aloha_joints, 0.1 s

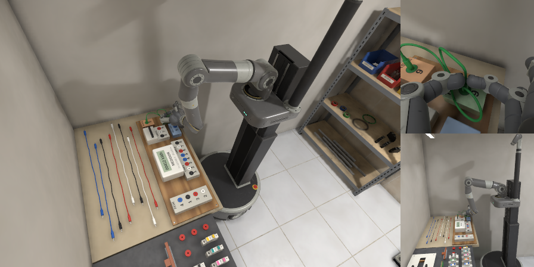R joints -1 70 -7 125 81 -77 131, 457 -277 936, 32 -85 -42, -94 -35 0, 2, tips 0 -16 158, 30 104 172, 0 9 158, -30 104 172. Torso joints 962. Base. Camera 768 675 1952, -34 -55 -76, -91 41 11
[-0.024, 1.230, -0.129, 2.187, 1.420, -1.350, 2.280, 0.01, 0.000, -0.016, 0.158, 0.030, 0.104, 0.172, 0.000, 0.009, 0.158, -0.030, 0.104, 0.172, 0.962, 0.000, 0.000, 0.000]

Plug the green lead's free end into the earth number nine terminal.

[-0.029, 1.227, -0.129, 2.189, 1.425, -1.351, 2.282, 0.17, 0.000, -0.025, 0.159, 0.030, 0.123, 0.159, 0.000, 0.024, 0.160, -0.030, 0.120, 0.161, 0.962, 0.000, 0.000, 0.000]
